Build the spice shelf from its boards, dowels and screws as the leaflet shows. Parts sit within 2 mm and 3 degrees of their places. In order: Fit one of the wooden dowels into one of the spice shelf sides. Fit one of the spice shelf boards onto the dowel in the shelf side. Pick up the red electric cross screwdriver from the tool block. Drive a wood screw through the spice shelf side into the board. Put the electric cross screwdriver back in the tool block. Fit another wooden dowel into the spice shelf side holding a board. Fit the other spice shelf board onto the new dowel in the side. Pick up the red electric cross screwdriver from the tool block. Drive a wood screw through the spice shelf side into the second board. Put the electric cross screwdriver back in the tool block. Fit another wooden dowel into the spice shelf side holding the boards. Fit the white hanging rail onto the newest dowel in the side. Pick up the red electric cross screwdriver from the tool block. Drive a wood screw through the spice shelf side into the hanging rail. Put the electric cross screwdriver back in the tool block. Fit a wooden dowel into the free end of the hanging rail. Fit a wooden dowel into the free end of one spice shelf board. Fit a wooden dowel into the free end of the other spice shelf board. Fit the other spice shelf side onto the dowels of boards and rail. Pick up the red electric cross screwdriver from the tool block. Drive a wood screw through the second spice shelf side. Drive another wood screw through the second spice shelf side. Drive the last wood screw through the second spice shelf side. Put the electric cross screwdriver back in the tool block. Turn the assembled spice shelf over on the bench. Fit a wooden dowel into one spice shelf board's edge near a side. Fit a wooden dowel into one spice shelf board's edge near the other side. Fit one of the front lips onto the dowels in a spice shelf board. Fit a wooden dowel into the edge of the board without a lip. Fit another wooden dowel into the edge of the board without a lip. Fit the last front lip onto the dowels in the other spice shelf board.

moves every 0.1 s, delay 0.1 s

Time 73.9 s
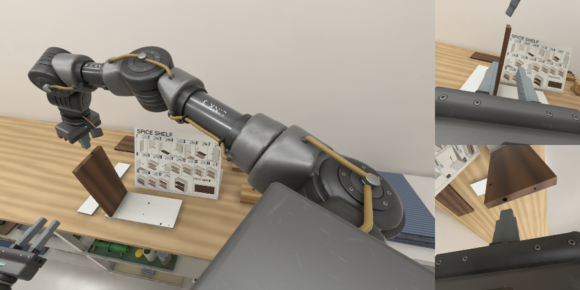C542 R383608367468594511468500405000e465539342 L378628311517501599599500483032e363586195 E451542

hold
hold
hold
hold
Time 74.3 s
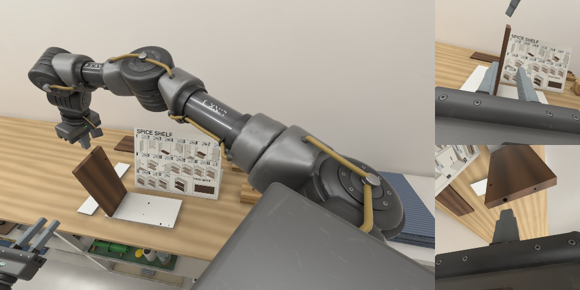C542 R383608367468594511467500405000e465539342 L378628311516501599599500484032e363586195 E451542

R501500500 B500500499
R501500500 B500500492
B500500477
R502500502 B500500461
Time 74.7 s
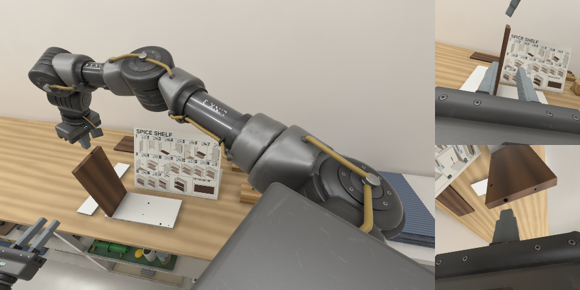C542 R383608367468594511467500405000e465539343 L378628311516501599599500484032e363586195 E451542

L502500503500501500500 B500500447
L503500504 B500500438
R503500502 L503500503 B500500432
B500500431
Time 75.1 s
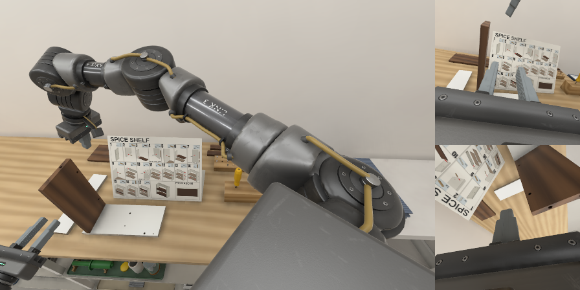C542 R384608367468594511467500405000e466539343 L379628311517501598598500483032e363587195 E451542

B500500433
B500500441
B500500451
R499500499 B500500465
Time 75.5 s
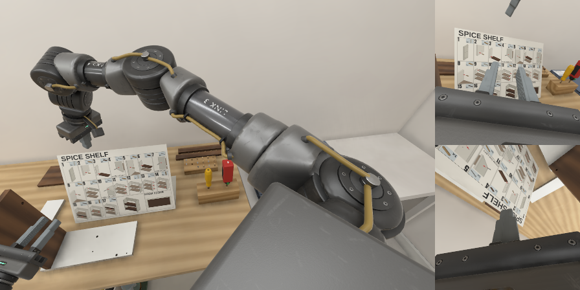C542 R384608367467594511467500405000e465539343 L379628311517501598598500483032e363587195 E451542

R498500498 L499500498 B500500481
R498500497 L498500497
R497500496
hold
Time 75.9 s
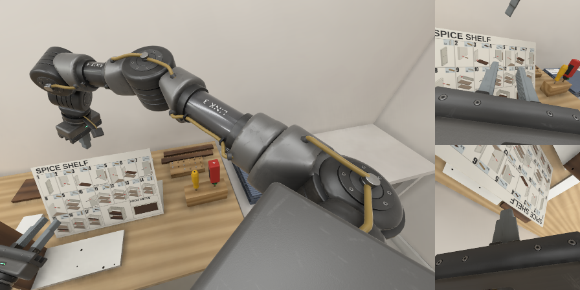C542 R384608367467594511468500405000e465539342 L378628311517501598598500483032e363587195 E451542

hold
R502500502 L501500501
hold
hold
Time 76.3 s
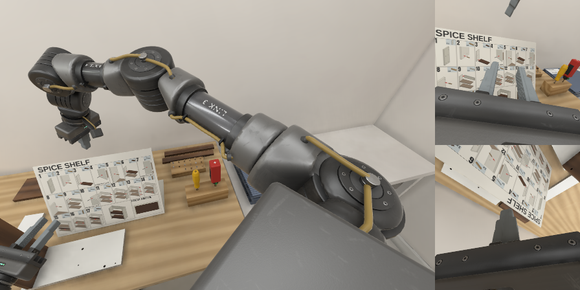C542 R383608367468594511467500405000e465539342 L378628311517501598598500483032e363587195 E451542

hold
hold
R507497500500499499500
R518495502500498498500
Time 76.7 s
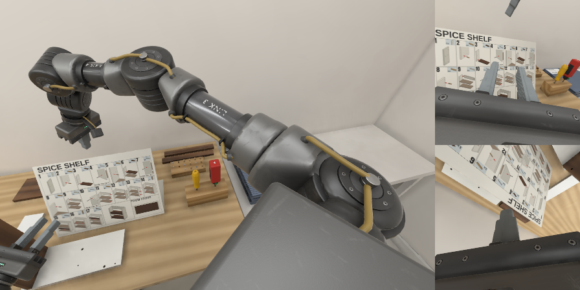C542 R384608367468594511467500405000e465539343 L378628311517501598598500483032e363587195 E451542

R536491504501496497500
R550489504501493495500e543482534
R559490504500492494500e549478533
R562494504500492494540e549479529
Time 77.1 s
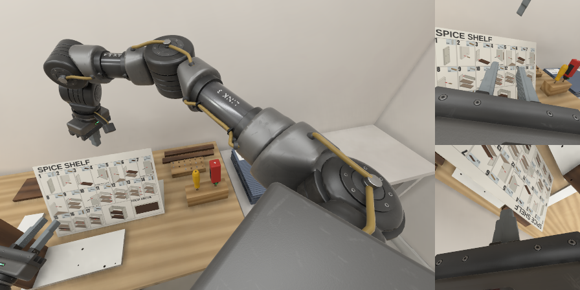C542 R399604368472595511474503403000e481532355 L378628311517501598598500483032e363587195 E451542

R564498504500492493540e550484526
R566500504500491493540e550482521
R565503504499491493540e548485517
R563504504499492493540e546491515
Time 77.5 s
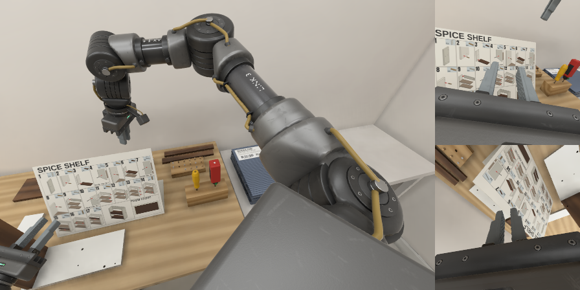C542 R421603369478597509484505401019e497527363 L378628311517501598598500483032e363587195 E451542

R564507504499492493532e546498515
R566509504499491493500e548502514
R564512504499491493500e547503511
R562514505499492493500e544504508
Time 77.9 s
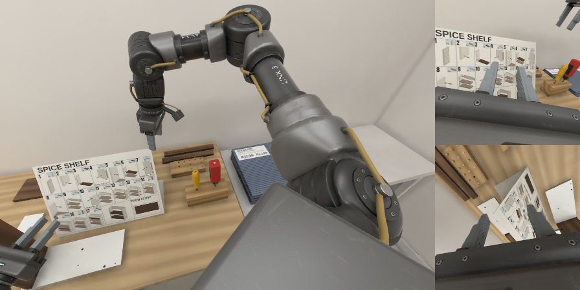C542 R450606371486599506498506400066e521525370 L378628311517501598598500483032e363587195 E451542

R561518505499492493500e542501505
R561522504499491493500e542505504
R557527503498491494500e538512504
R552532503498492494500
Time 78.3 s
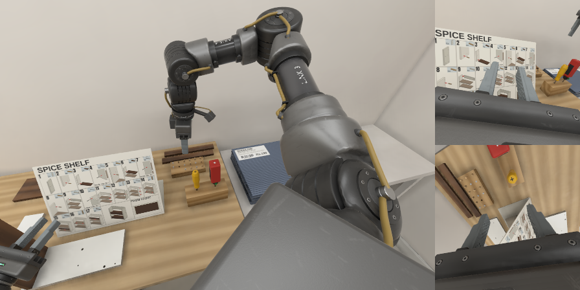C542 R472613373493600504509505401066e534526372 L378628311517501598598500483032e363587195 E451542

R544538503498492494500
R537542502499492494500
R525535501499494496500
R514523501499496497500
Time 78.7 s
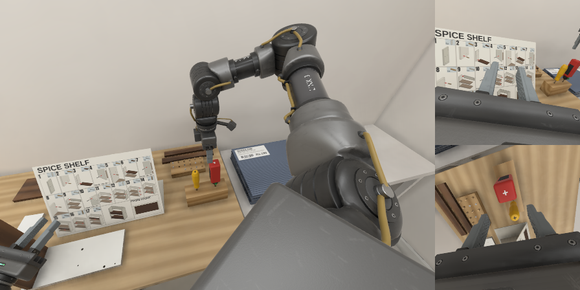C542 R490628374501600501521501402066e545535374 L378628311517501598598500483032e363587195 E451542

R505510500
R501503500
hold
R500500500
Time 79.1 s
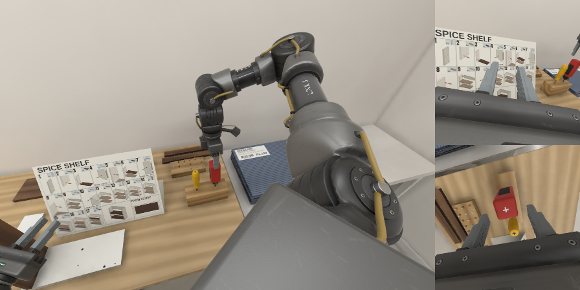C542 R494634374504600500525499403066e546538374 L378628311517501598598500483032e363587195 E451542

hold
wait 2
R499500500
hold
hold
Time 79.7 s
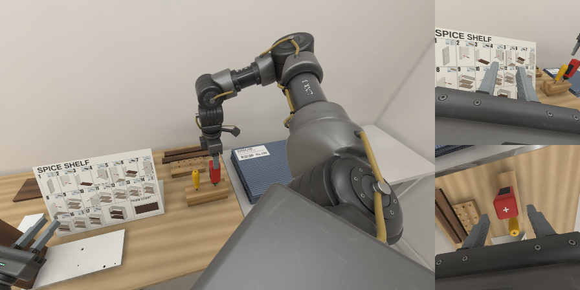C542 R494634375504600500524499403066e546538375 L378628311517501598598500483032e363587195 E451542

hold
R501503501500500501500
R501508501500501502500
R502518501500501502500
R501528501499501502500e503521503
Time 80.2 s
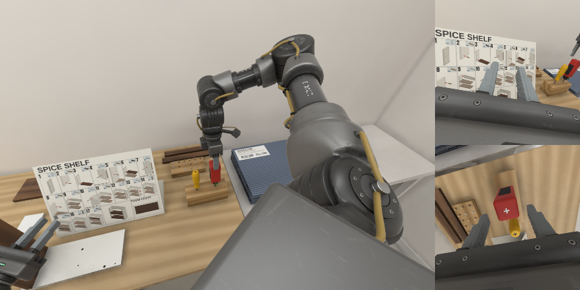C542 R494636375502600500524500403066e547539375 L378628311517501598598500483032e363587195 E451542

R501535501e500527503
R500537501e499528503
R500535500e498529502
R500530500e496522501
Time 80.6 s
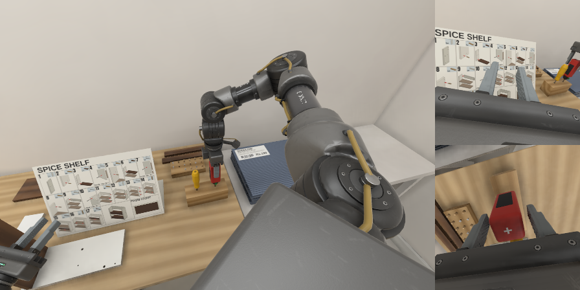C542 R494650375501600499523499403066e546549376 L378628311517501598598500483032e363587195 E451542

R500522499
R500512499
hold
hold
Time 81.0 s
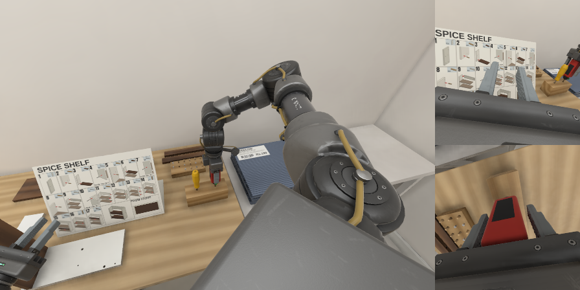C542 R494658375501600499523499403066e545555376 L378628311517501598598500483032e363587195 E451542

hold
R500500500500500500460
R500500500500500500460
R500500500500500500460
R500500500500500500460
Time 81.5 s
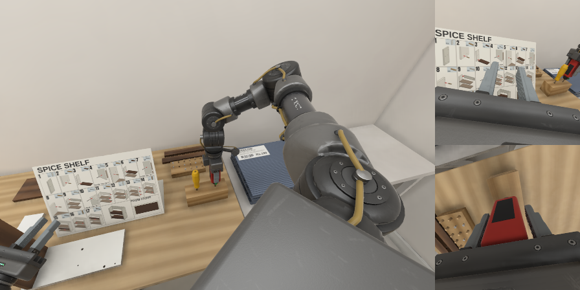C542 R494658375501600499523499403051e545556376 L378628311517501598598500483032e363587195 E451542

R500500500501500500490
R500500500501500500490
R500500500500500500490
hold
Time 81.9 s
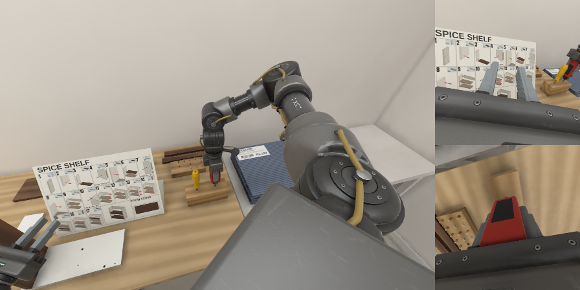C542 R494658375501600500523500403042e545556376 L378628311517501598598500483032e363587195 E451542

hold
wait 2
R500497500
R500493500
R500484500
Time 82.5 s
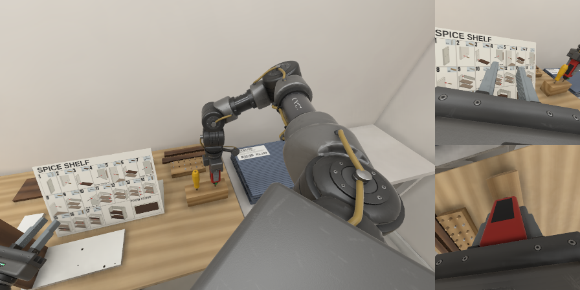C542 R494657375501600499523499403042e545555376 L378628311517501598598500483032e363587195 E451542

R500475500
R500465500
R498459501
R491456506500501500500
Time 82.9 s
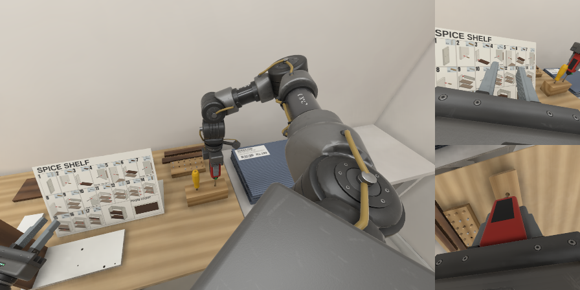C542 R494645375500600500523499403042e548550375 L378628311517501598598500483032e363587195 E451542

R483458513500502500500e488477499
R472464522500503500500
R463473529500504499500e463479500
R456485534501504500500e452484499
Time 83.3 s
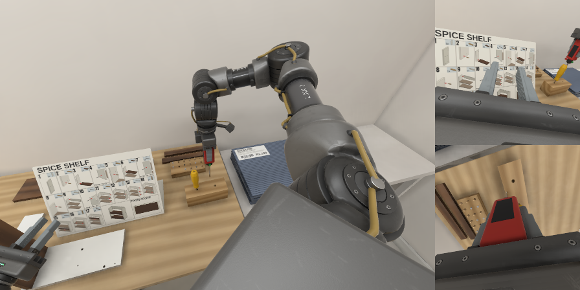C542 R484631383500600499519499402042e540541375 L378628311517501598598500483032e363587195 E451542

R453496538501504500500e444491497
R455508537501504500500
R458519534501504500500
R463529530501504501500
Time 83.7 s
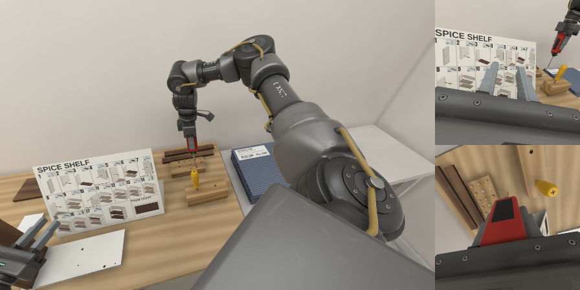C542 R466633398501600499514499401042e517542374 L378628311517501598598500483032e363587195 E451542

R466533528501504501500
R476528520501503500500
R485518512502502500500
R494509505
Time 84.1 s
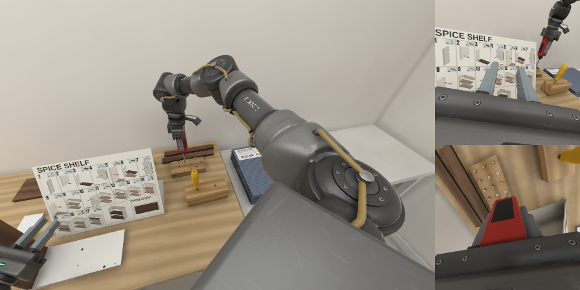C542 R455644406501600500509499400042e500552369 L379628311517501598599500483032e364587195 E451542

hold
hold
hold
R500499500
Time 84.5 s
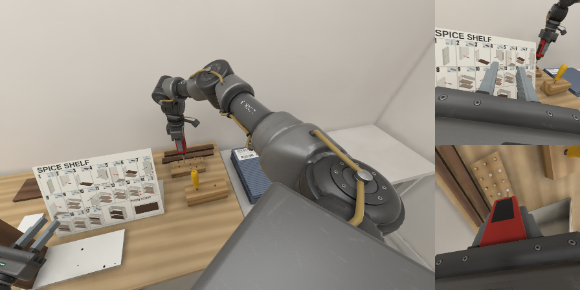C542 R455645407500600501509500400042e499553369 L378628311517501598598500483032e363587195 E451542

R500500500
R500501500
R501504499
R501506499
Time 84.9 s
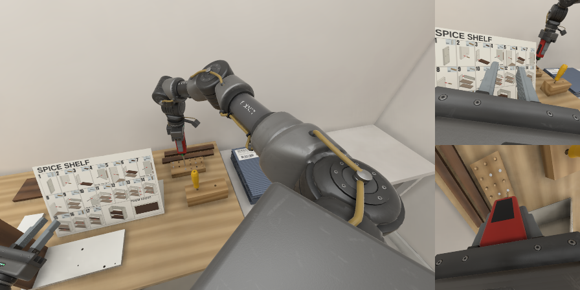C542 R455646407500600500509500400042e499553369 L378628311517501598598500483032e363587195 E451542

R500507499
R499507500
R499506500
R500505500
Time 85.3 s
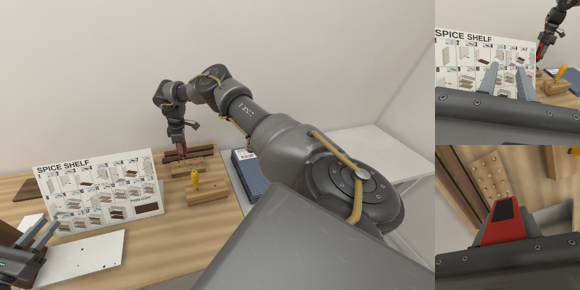C542 R455649407500600500509500400042e498556368 L378628311517501598598500483032e363587195 E451542

R501503499
hold
R501501500
hold
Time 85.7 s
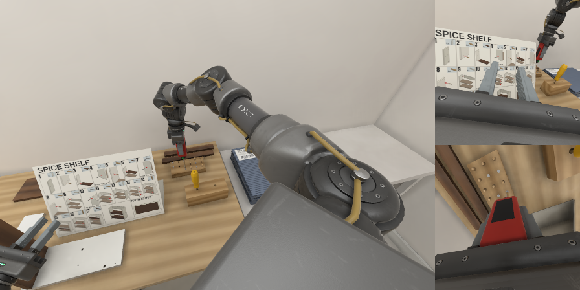C542 R455650407500600501509501400042e498557368 L378628311517501598598500483032e363587195 E451542

R500500500
R500498500
R500493500
R501487500
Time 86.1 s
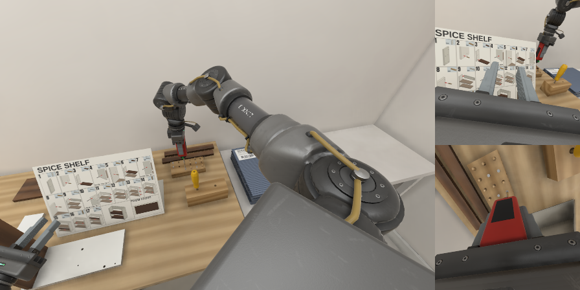C542 R455650407500600500509500400042e498557368 L378628311517501598598500483032e363587195 E451542

R501480499
R500474499
R500473499
R500478499
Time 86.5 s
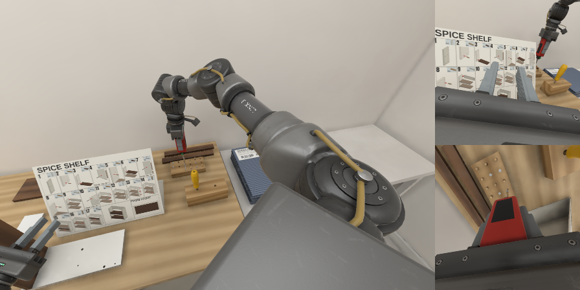C542 R455641407500600501509501400042e500551369 L378628311517501598598500483032e363587195 E451542

R500486499
hold
hold
hold
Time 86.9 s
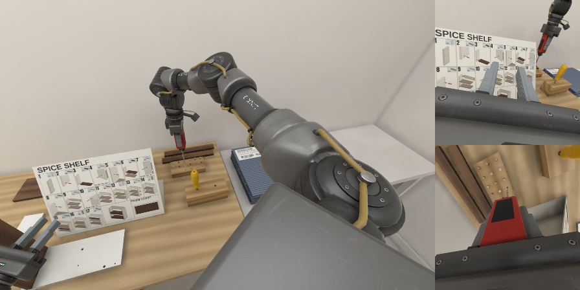C542 R455638407500600500509500400042e500549369 L378628311517501598598500483032e363587195 E451542

hold
E502500
E518500
E547500
E581500
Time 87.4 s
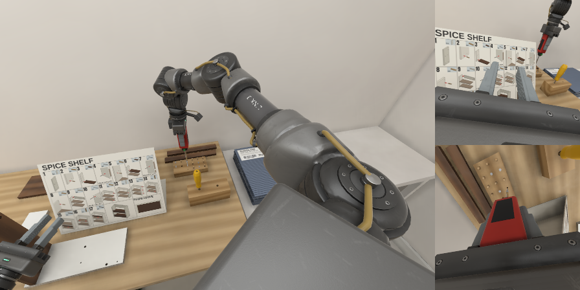C542 R467638409500600500502500400042e510549369 L384628319524501597597500476032e361587204 E455542

E609500
E622500
E617500
E595500
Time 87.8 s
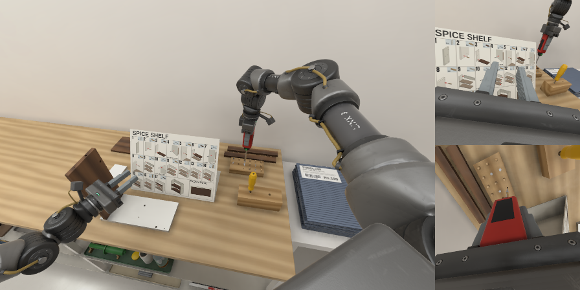C542 R544638406500600500461500408042e566549351 L431628357562501579579500438032e363587262 E479542

E560500
hold
hold
hold
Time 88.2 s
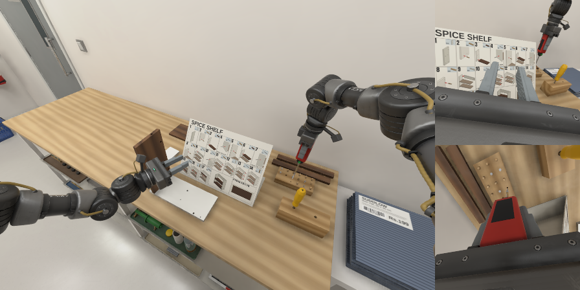C542 R589638387500600500438500422042e596549329 L468628370580501559559500420032e377587297 E494542

hold
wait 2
L495503501502499500500
L487506502505497500500
L472508497508495500500
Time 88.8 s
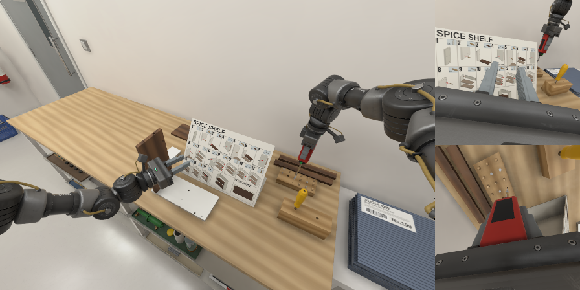C542 R590638387500600500438500422042e596549328 L467629371580500560560502420032e377587297 E494542

L457509490509492500513
L447508481509491499500
L444507475507491499500e475509470
L442512476504490498500
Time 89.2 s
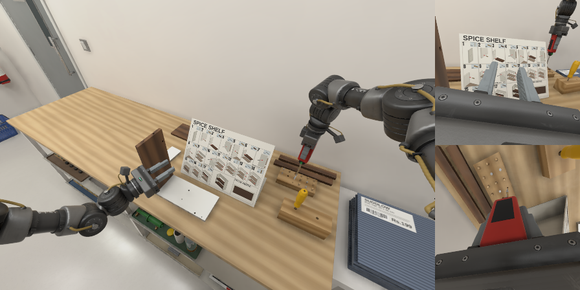C542 R590638387500600500438500422042e596549328 L450632366573492567568510427042e371592289 E494542

L443520482501489498500
R501499500 L449530493498488498500
L458538506495488498500
L470544520492488498500
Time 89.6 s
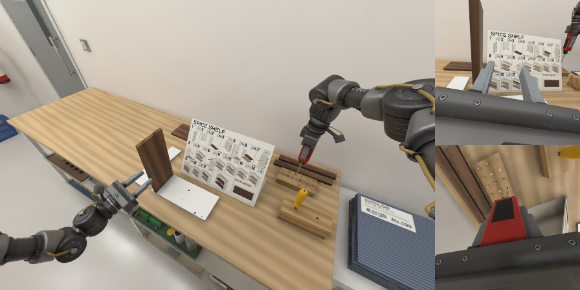C542 R590638387501600500438500422042e596549329 L428642361562491578579509439045e364597277 E494542

L480546529490488498500
L491536527492490499500
L497524519494493500500
L500511509
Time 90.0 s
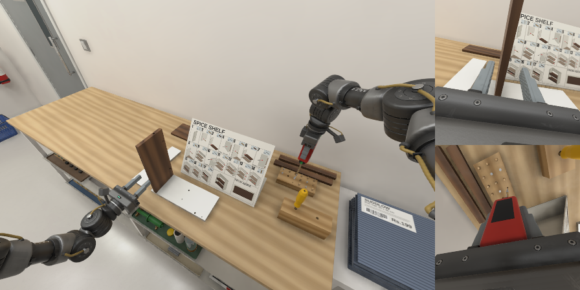C542 R590638387500600500438500422042e596549328 L420659371550500587587501450045e372609277 E494542

L500503503
hold
hold
L500500500
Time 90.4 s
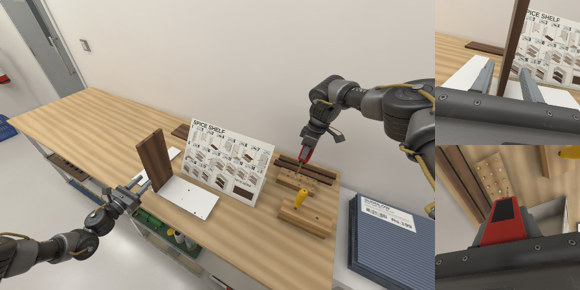C542 R590638387501600500438500422042e596549328 L421659372549500587587500451045e373609278 E494542

L501500503
L504501507
L508501513e512503511
L512501520e518504515
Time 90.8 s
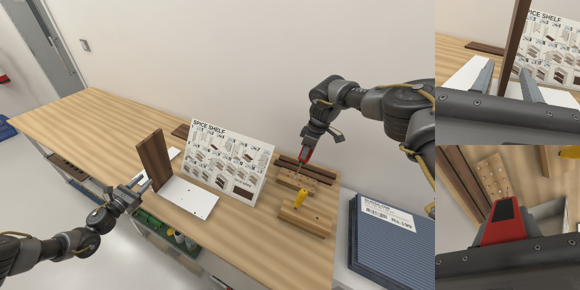C542 R590638387501600500438500422042e596549328 L422660375549500587587501451045e375610279 E494542

L515500526500499499500
L516500529
L516500527
L514500525
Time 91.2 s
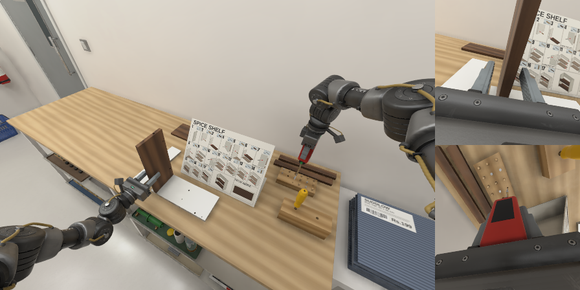C542 R590638387501600500438500422042e596549328 L427660384548500588588500452045e383612284 E494542

L511500520
L507500514
L504500507
L501500502
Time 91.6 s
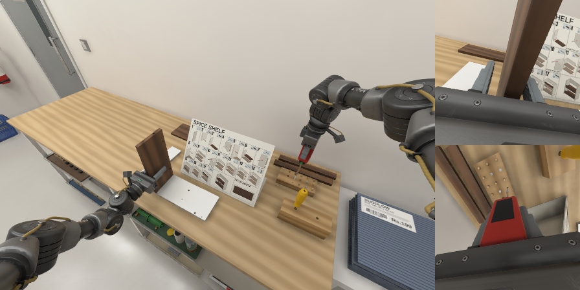C542 R590638387500600500438500422042e596549328 L432660392548500588588500452045e392615289 E494542

hold
L500499500500500500460
L500499500500500500460
L500500500500500500460
